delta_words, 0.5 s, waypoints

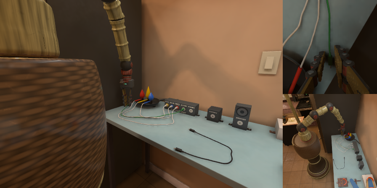R -101 301 925, 0 100 0, -97 0 25, 21. Base. Camera 322, 0 24 97, 100 0 0

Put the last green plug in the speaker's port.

R right 0 tipaway 0 close 21 B500500500
